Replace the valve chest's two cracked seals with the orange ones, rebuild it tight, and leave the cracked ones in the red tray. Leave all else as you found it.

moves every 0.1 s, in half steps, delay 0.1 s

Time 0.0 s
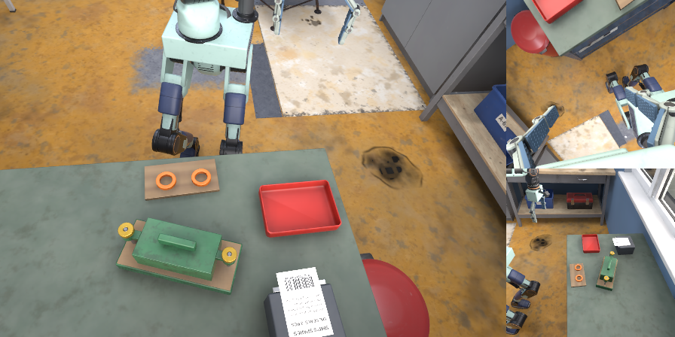C556 R543608416501600500401500512138e478527474

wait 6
Re492500494
R500498500
hold
hold
hold
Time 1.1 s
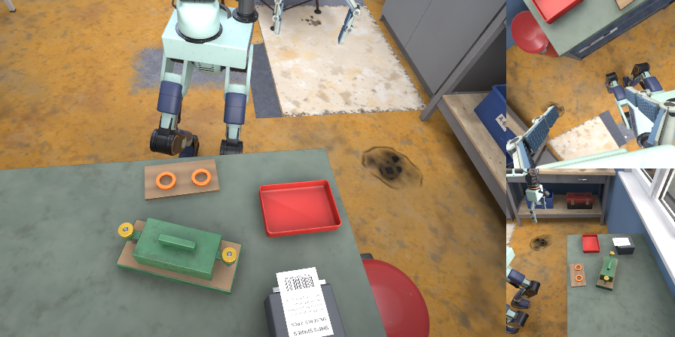C556 R543608416500600500401500512138e477527473

hold
hold
B504500503
B514500512
B530500525
B544500537
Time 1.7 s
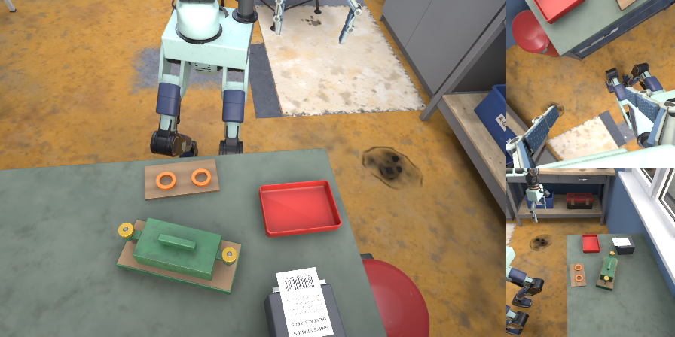C556 R544608415500600500401500510138e477527471

B553500545
B557500550
B556500549
B551500544
B541500535
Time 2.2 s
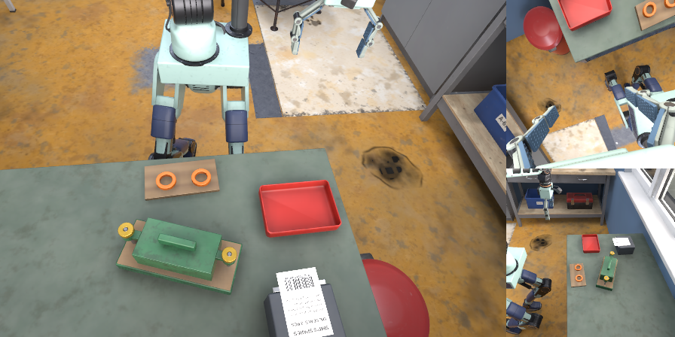C556 R553608400500600500400500494138e478527445

B528500524
B512500511
hold
hold
hold
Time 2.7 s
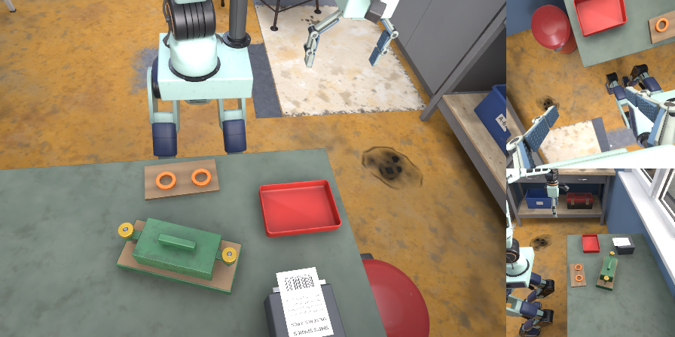C556 R558608394500600500401500486138e480527432

hold
hold
R491502487500510500460
R482506469499522502460
R467510441499538502460
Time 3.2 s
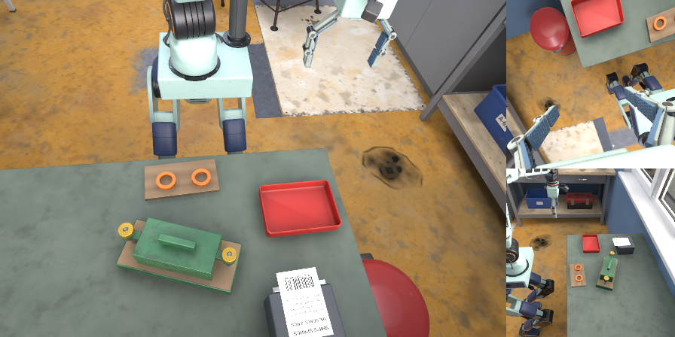C556 R557608392500600500400500491132e480527433

R456514419500554500460
R445516405500564500460
R445518402498564499460
R445518400498564499460
R445516402500566500472
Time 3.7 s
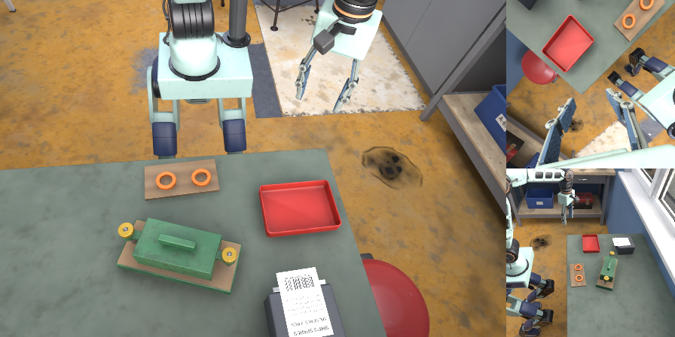C556 R544612369500600500410500543063e480527427

R445516400499566502500
R445518402497566501500
R445518402497566501500
R445516402497566501500
R445518402497566501500
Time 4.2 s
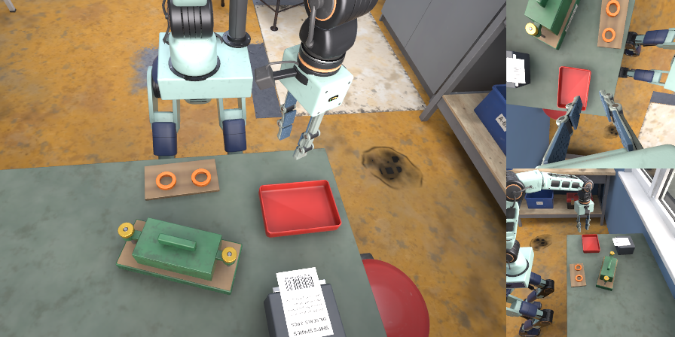C556 R529617343500600501452499588042e480530414

R445518402498564499500
R445518402498566499500
R445518402497566501500
R446518403497566501500
R446518403497564501500e496542433
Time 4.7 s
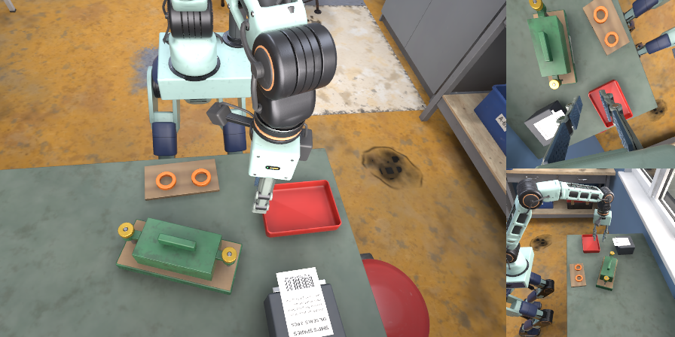C556 R514621316500600501512499599042e480538397

R450516414498558499500
R459512427498550499500
R474508451497534501500
R485506472497520501500
R493502487
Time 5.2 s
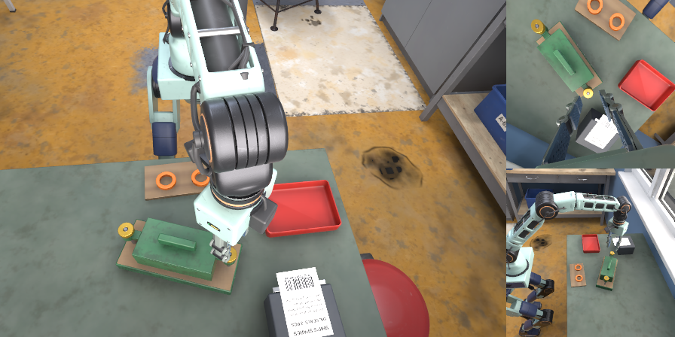C556 R504625297500600500554500584042e480549381

hold
R499500497500500500500
hold
R500500500
hold
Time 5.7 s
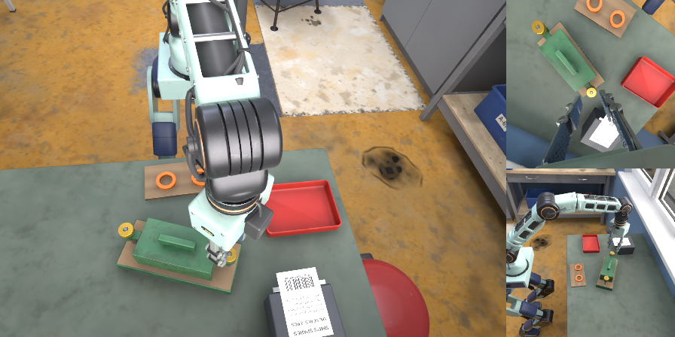C556 R503625296500600500556500583042e480550380

hold
hold
R502516501
R502532501
R502544501
R502546501
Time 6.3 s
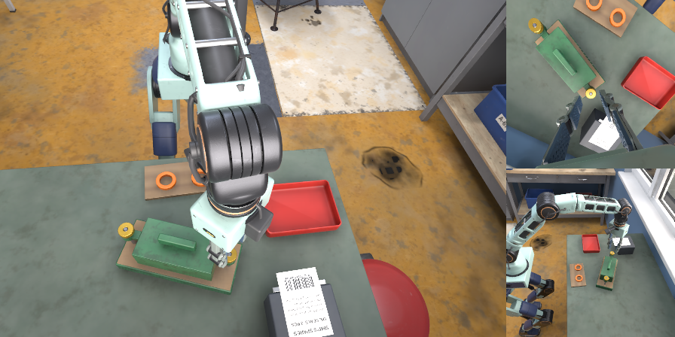C556 R503628296500600500556500583042e480550380

R502538501
R502526501
hold
R500504500
hold
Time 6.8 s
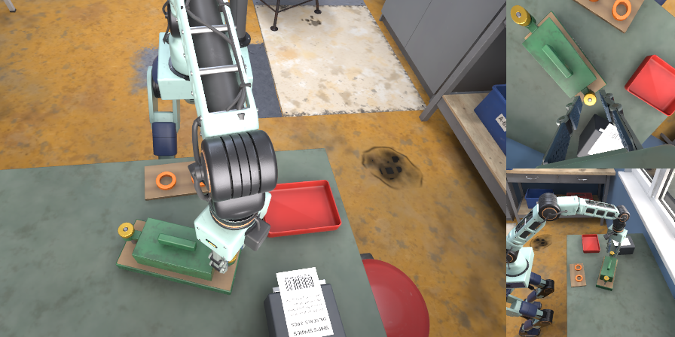C556 R504637296500600500556500583042e480551379

R500500500500500500460
R500500500500500500460
R500500500500500500460
hold
hold
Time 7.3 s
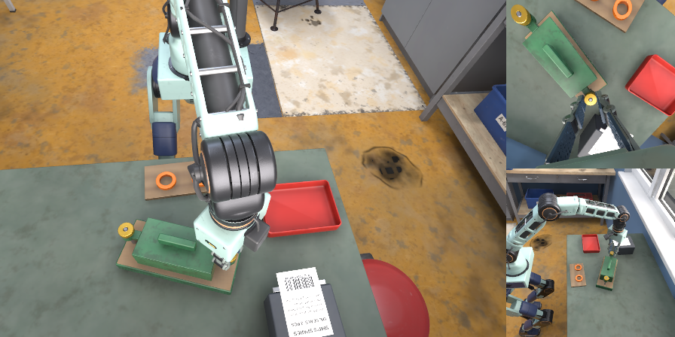C556 R504637296500600500556500583025e480551379

hold
hold
hold
R501500503500456500500
R501500503500412500500
R500500500500394500500
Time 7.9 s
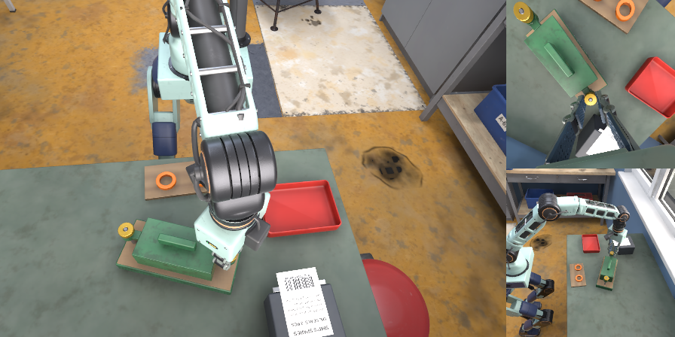C556 R504637296500600500546500589025e480551379

R500498500500394500500e474504494
R500498500500396500500
R500498500500396500500
R500498500500396500500
R500498500500394500500
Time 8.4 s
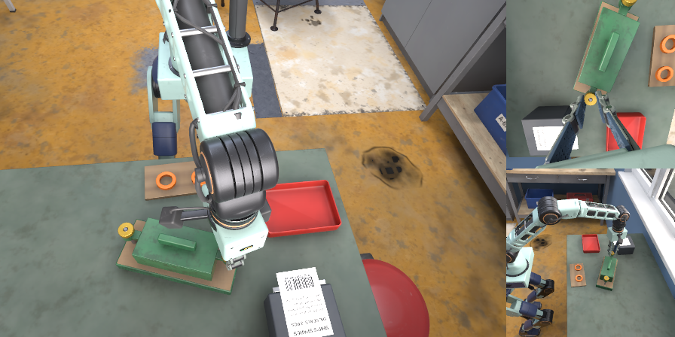C556 R504637296500600500451500587025e474552377

R500498500500394500500
R500498500500396500500e475510492
R500498500500396500500
R498498499500394500500
R498498499500394500500
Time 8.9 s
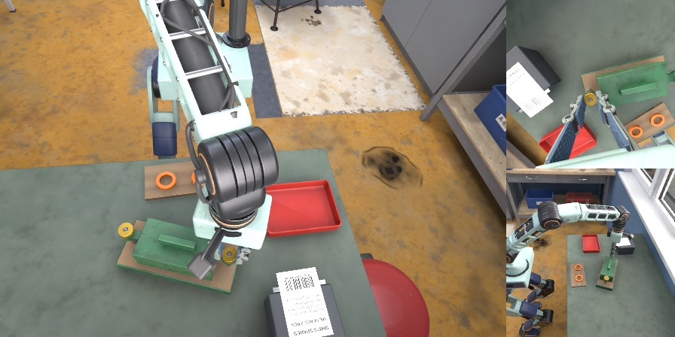C556 R504637296500600500400500507025e468554376

R498498499500394500500
R498496499500396500500e477512488
R498496499500396500500
R498496499500396500500
R498496499499396502500
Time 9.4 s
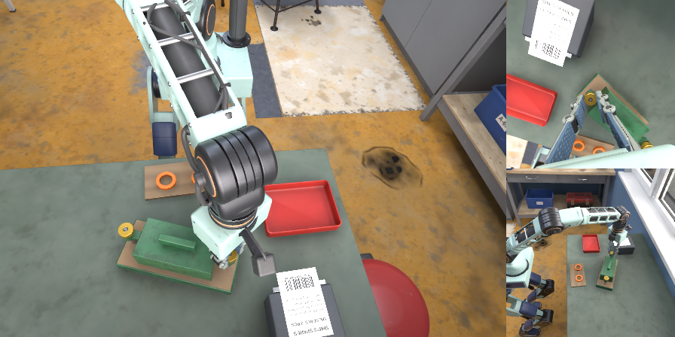C556 R504637296500600500439500421025e463556373

R498496499499396502500
R498496499500394500500e479518489
R498496499500396500500
R498496499500394500500
R498496499500394500500
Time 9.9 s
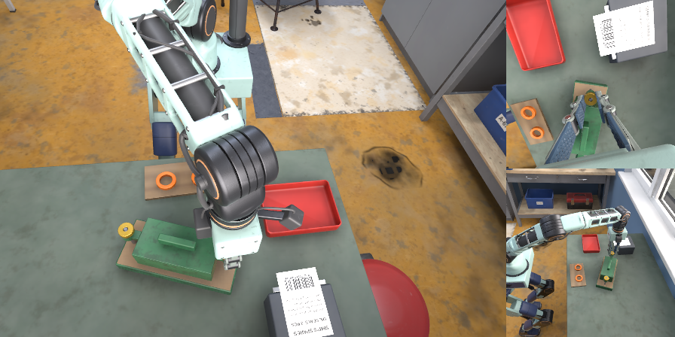C556 R504637296500600500532500405025e458560371

R496496498500394500500e480518490
R496496498498396499500
R496496498498402499500
R496496498500432500500
R496496500500468500513
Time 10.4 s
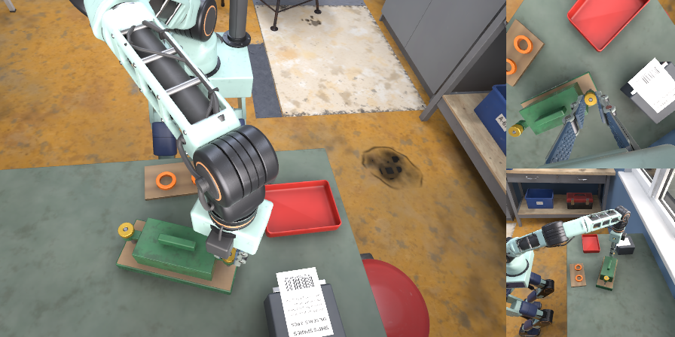C556 R504637296500600500596500474025e454565368

R496496500498488499500
hold
hold
hold
hold
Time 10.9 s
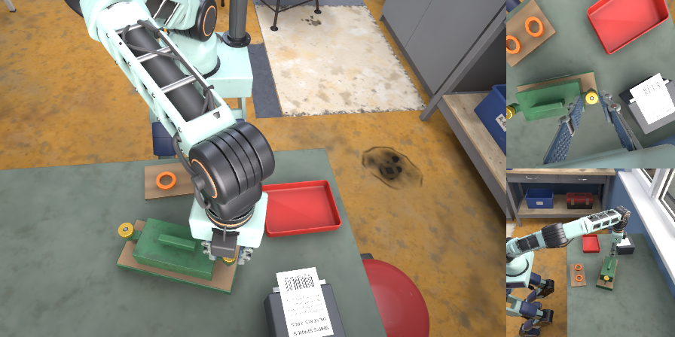C556 R503637296500600500599500489038e452565368

hold
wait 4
R502500501500546500500e506498501
R502500501500592500500
R502500501500610500500
R500500500500612500500
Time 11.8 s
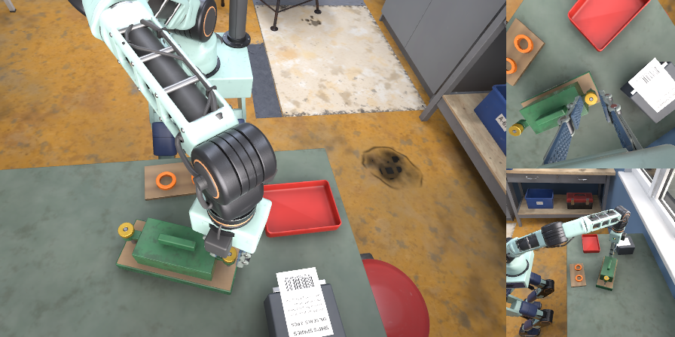C556 R504637296500600500590500456038e454564369

R500500500500612500500e517484506
R500500500500612500500
R502500501500612500500
R502500501501610498500
R500498500500610500500
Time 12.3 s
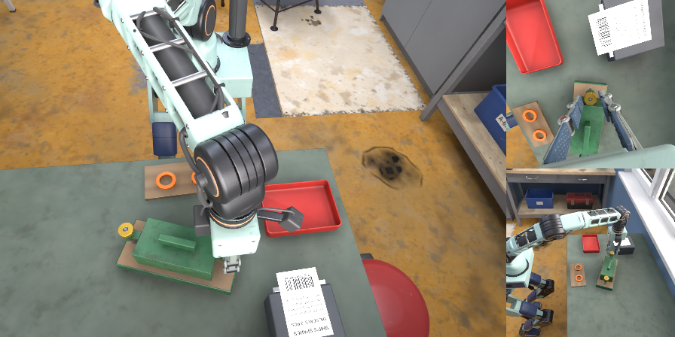C556 R504637296499600500507500400038e459559372

R500498500500612500500
R502500501500612500500e517490506
R500502500500610500500
R500502500500612500500
R502498501500610500500
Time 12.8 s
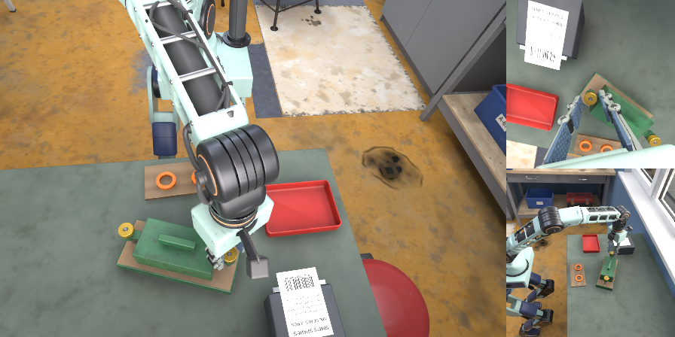C556 R504637296499600500417500444038e465555374

R500498500500610500500
R500502500500610500500
R500500500498612499500
R500500500498610499500e514492507
R500500500500612500500
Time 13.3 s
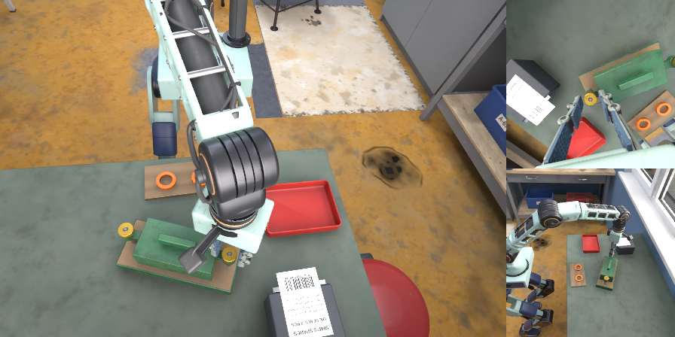C556 R504637296500600500410500543038e471552376

R500502500500610500500
R502500501500610500500
R502500501500612500500
R502500501500610500500
R500500500500610500500e515496506
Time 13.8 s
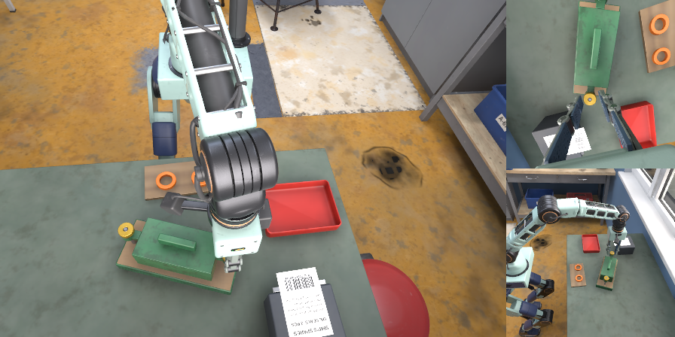C556 R504637296500600500493500600038e477551378

R500500500500610500500
R500502500499604502500
R502500501499572502500
R500500500500534500462
hold
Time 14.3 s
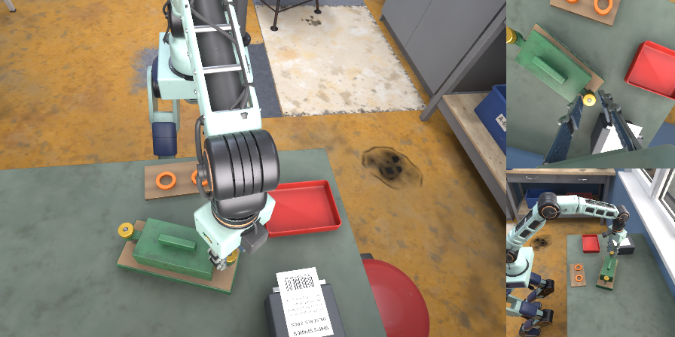C556 R504637296499600500575500566038e482550379

R502500501500502500500
hold
hold
hold
hold
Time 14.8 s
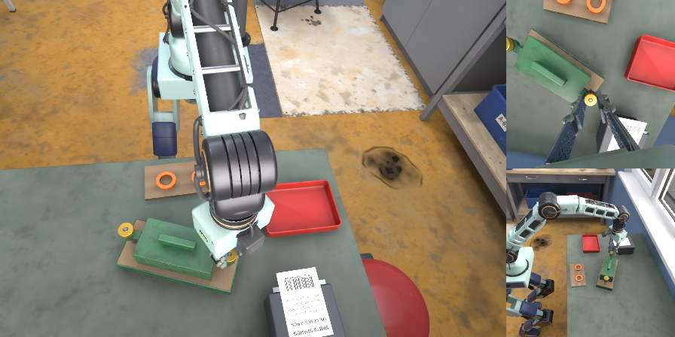C556 R503637296500600500579500562025e482550379

R503498504500452500500
R501498503500406500500
R501498503500388500500
R501498503500386500500e472504493
R501498503502386501500
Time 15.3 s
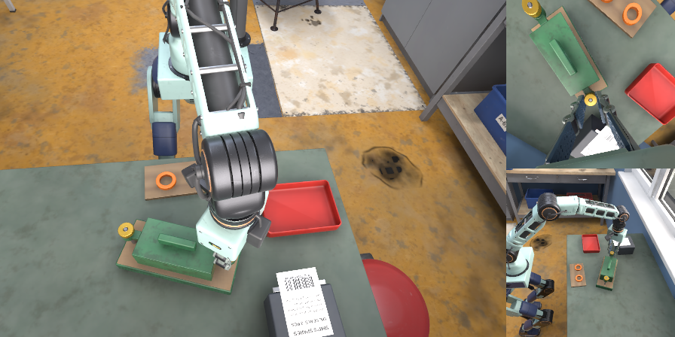C556 R503637296500600499536501593025e480550379

R501498503502386501500
R501498503503388499500
R501498503503388499500
R501498503502388501500
R501496503502388501500e474510489
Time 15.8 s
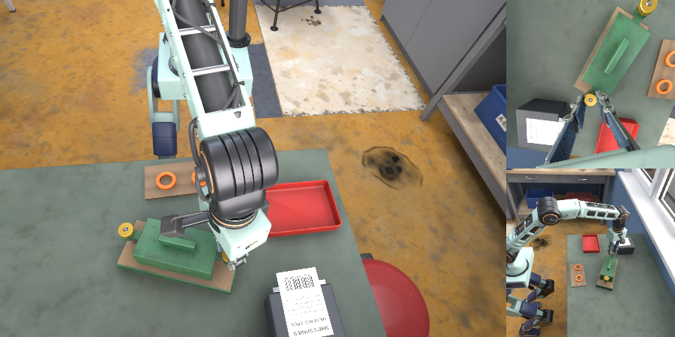C556 R504637296500600499437500577025e473552377

R501496503502386501500
R499496502502386501500
R499496502502388501500
R499496502502388501500
R499496502502390501500
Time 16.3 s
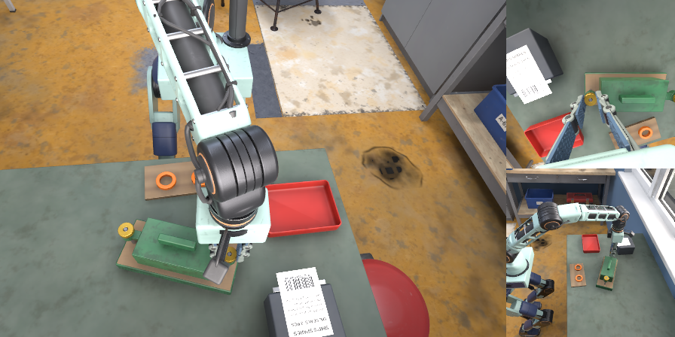C556 R504637296500600499401500483025e467554375

R499496502502390501500e475516487
R499496502500388500500
R499496502500388500500
R497496501500390500500
R497496501500390500500
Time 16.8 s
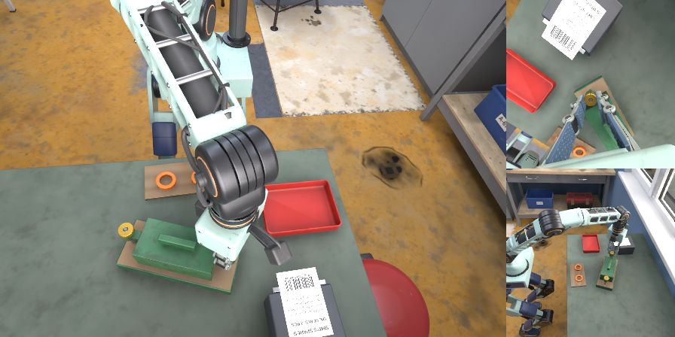C556 R504637296500600500465500406025e461557373

R497496501499388502500e477518488
R497496501499388502500
R497494501500390500500
R496494500500390500500
R496494500500388500500
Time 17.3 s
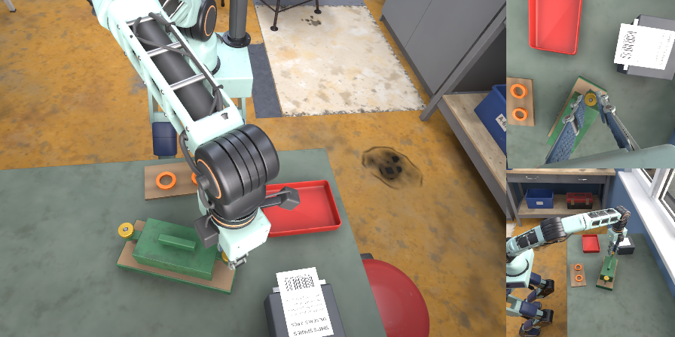C556 R504637296500600500563500423025e456562370

R496494500500394500500e483520489
R496494500500430500500
R496494500500466500513
hold
R498498499500498500500
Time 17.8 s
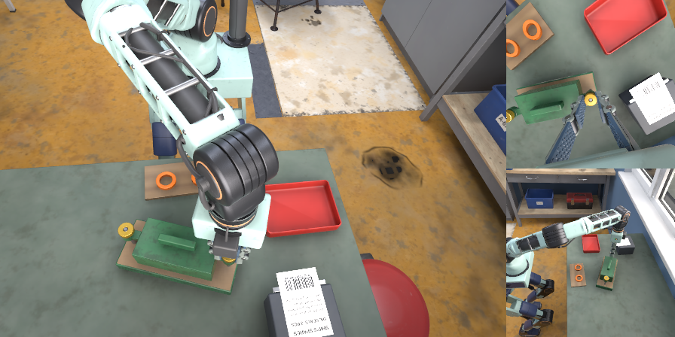C556 R504637296500600500599500488028e453565368

hold
hold
hold
R500500500500546500500
R500500500500592500500
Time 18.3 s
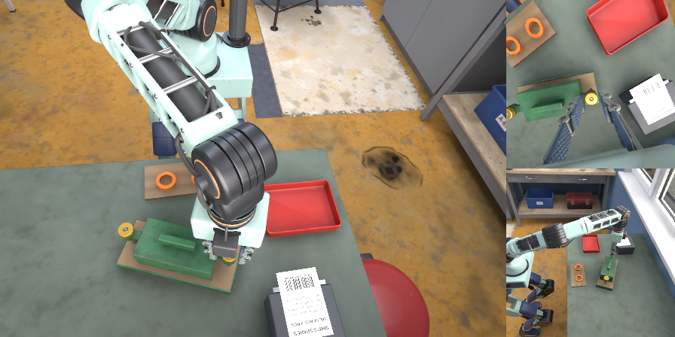C556 R504637296500600500599500489038e453565368

R502500501500610500500e513484509
R502500501500610500500
R502500501500612500500
R502498501500612500500
R500500500500612500500
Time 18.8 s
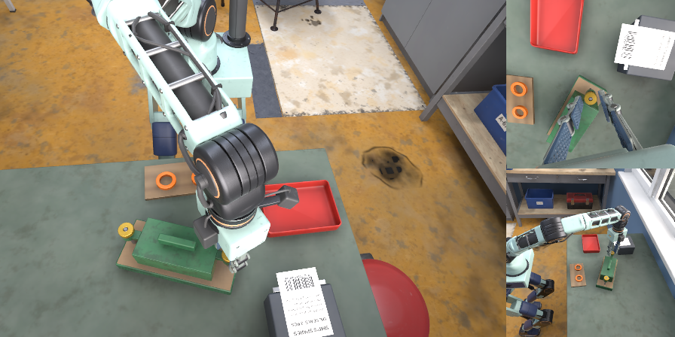C556 R504637296500600500548500412038e457561371

R498500499500612500500e516486508
R500500500500612500500
R500500500500610500500
R502500501500610500500
R502500501500612500500
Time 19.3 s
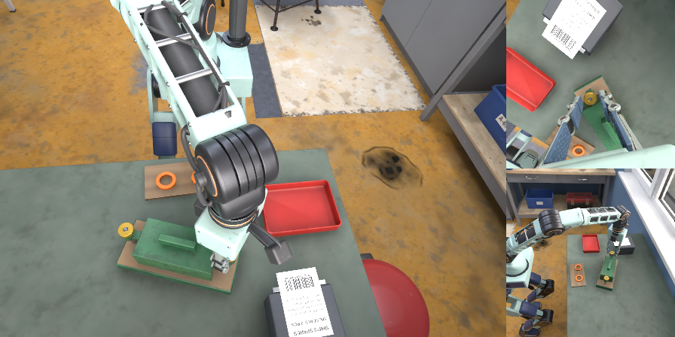C556 R504637296500600500448500415038e463556373

R502500501500612500500e518490509
R500500500500612500500
R498500499500610500500
R502500501500610500500
R502500501500610500500
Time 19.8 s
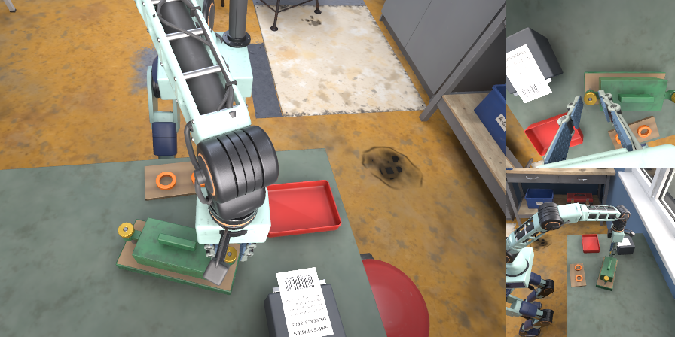C556 R504637296500600500400500504038e469554375

R500500500500610500500e516494508
R500500500499612502500
R500500500499612502500
R502500501498610499500
R500500500498612499500
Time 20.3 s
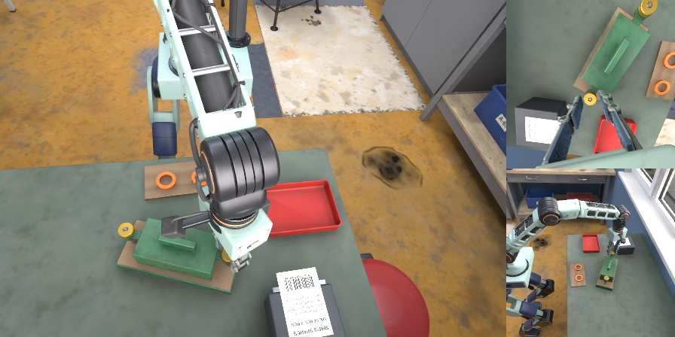C556 R504637296499600500452500588038e475552377

R500500500500610500500
R502502501500610500500e516500504
R500502500500612500500
R498500499500604500500
R502498501500570500500
